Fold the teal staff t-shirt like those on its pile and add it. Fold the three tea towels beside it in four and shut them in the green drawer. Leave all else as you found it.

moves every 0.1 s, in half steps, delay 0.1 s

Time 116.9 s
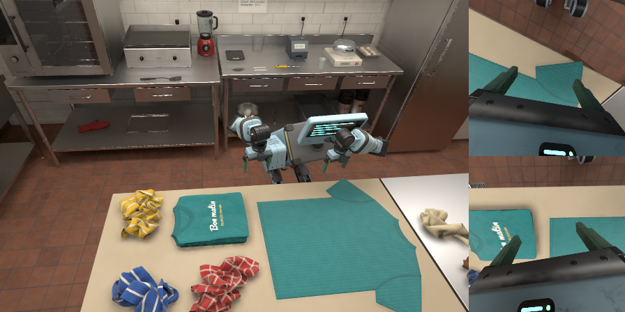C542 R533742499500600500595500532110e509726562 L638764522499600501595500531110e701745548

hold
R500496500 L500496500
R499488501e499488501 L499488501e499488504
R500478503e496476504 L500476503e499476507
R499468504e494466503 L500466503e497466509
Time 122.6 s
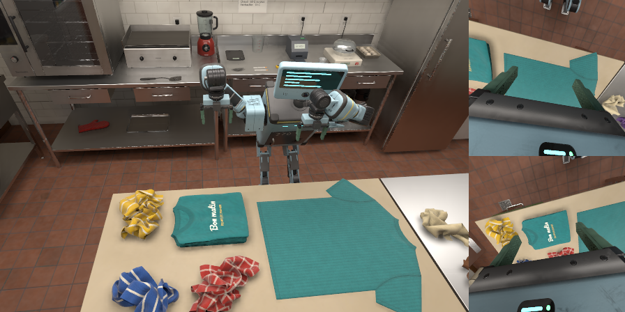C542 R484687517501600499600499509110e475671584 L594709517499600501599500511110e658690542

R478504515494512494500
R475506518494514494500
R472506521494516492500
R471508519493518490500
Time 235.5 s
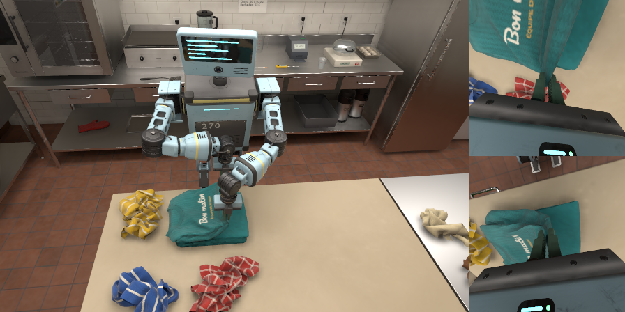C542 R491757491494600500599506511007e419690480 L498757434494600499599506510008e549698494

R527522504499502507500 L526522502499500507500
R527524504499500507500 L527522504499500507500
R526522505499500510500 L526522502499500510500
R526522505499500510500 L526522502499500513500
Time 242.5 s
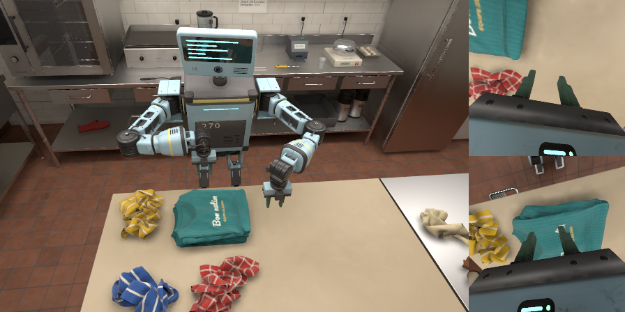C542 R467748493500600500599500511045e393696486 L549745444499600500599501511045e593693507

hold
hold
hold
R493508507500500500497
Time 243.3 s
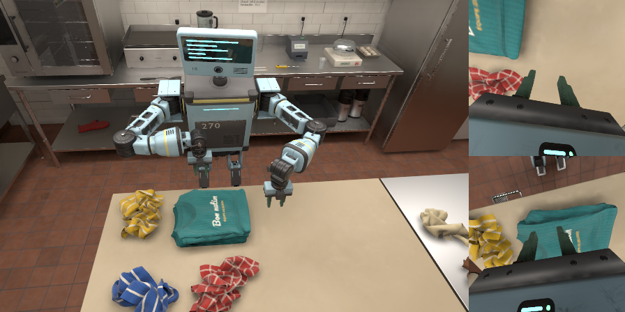C542 R462753498500600501599500511034e387698488 L549745445500600500599500511045e593693508

R474546533500500500496
R477548530e479522513
R481552526500500500496
R486556520
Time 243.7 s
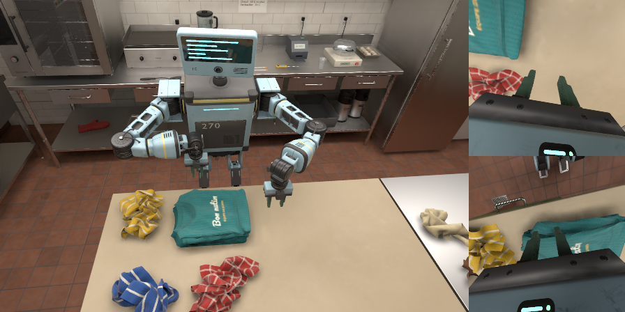C542 R457763505500600500599500511026e382704491 L549745445500600500599500511045e593693508

R490560513
R492562509
R496560507
R499560504
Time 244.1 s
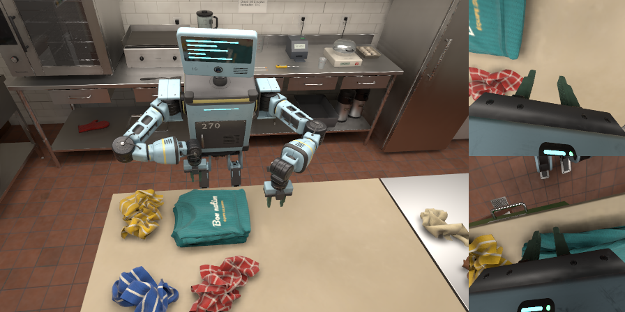C542 R455776508500600500599500511026e381712494 L549745445500600500599500511045e593693508

R499560501
R499550501e502520507
R500534500499500499500e503510503
R501516496
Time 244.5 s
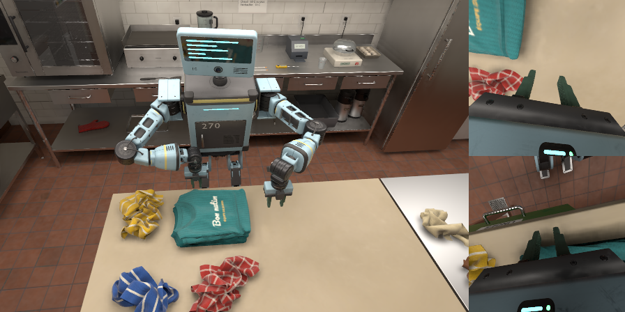C542 R455788508500600500599500511026e381718496 L549745445500600500599500511045e593693508

R500506492
R502498483
R504498479
R504500476
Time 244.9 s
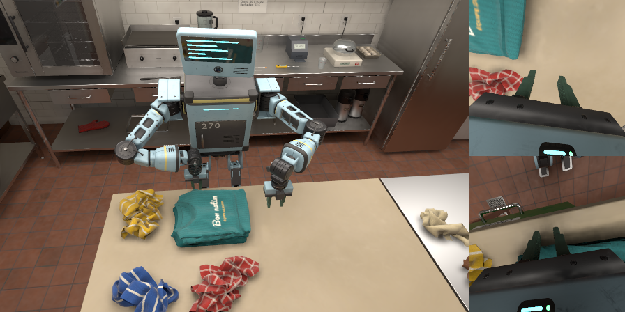C542 R455789506500600500599500511026e381719496 L549745445500600500599500511045e593693507

R502500474
R502498477
R502496477
R502492477
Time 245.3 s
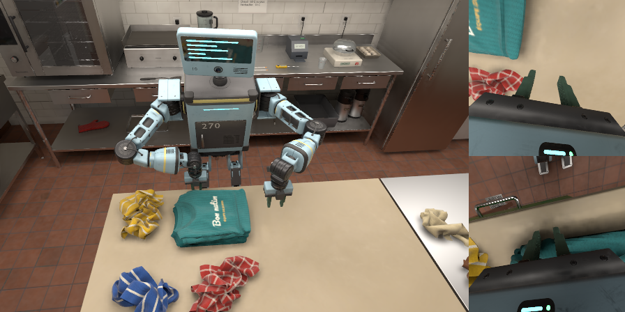C542 R455789501500600500599500511026e381717495 L549745445500600500599500511045e593693508

R504490479
R502490480
R502488480
R502488483
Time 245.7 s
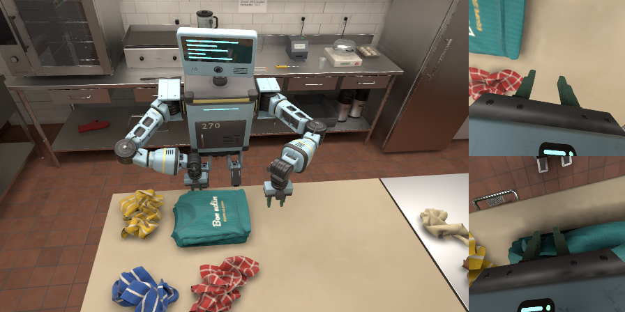C542 R456787496500600500599500511026e381716495 L549745445500600500599500511045e593693507

R503490489
R500486497
R499476504
R499460507
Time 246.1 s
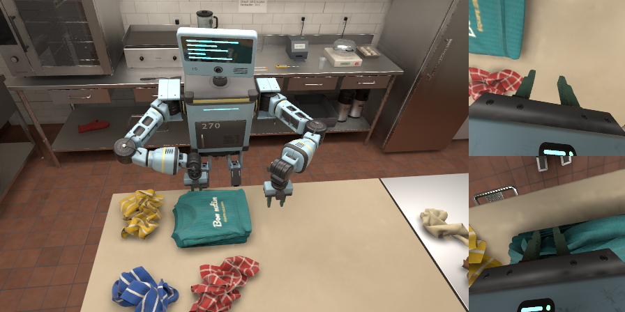C542 R456784494500600500599500511026e381714494 L549745444500600500599500511045e593693508

R499448507e498470493
R502444504e503464491
R506444500
R508444497
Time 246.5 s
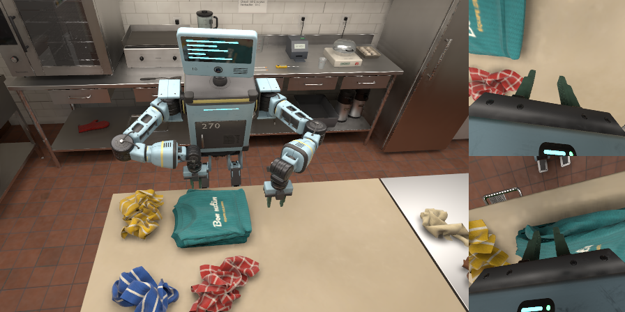C542 R457772495501600500599499511026e381708493 L549745445500600500599500511045e593693507

R510446496500500503500
R514446494
R515450493
R512460490
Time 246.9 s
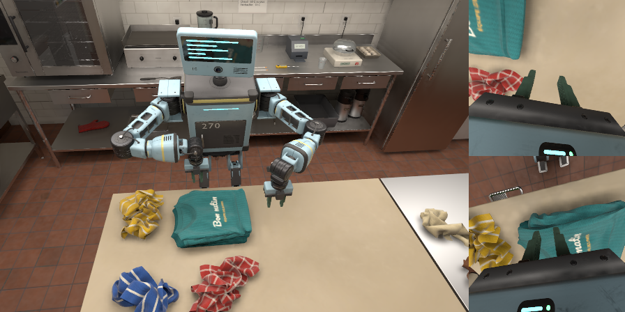C542 R460759494500600500599500511026e384701490 L549745445500600500599500511045e593693507

R510472490
R506484494
hold
hold
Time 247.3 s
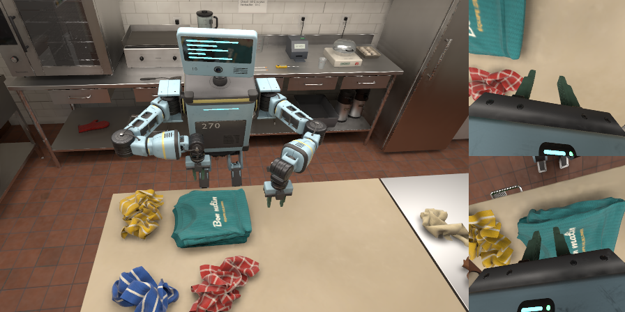C542 R461755492500600500599500511026e385699489 L549745445500600500599500511045e593693507

hold
B504501500
B515503500
B530506501
B543510502
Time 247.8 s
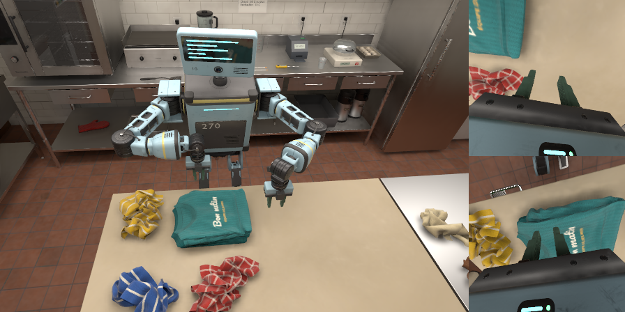C542 R461755491500600499599500511026e386699487 L550744443500600499599500511045e594693505

B551512502
B553512501
B549511501
B540509501
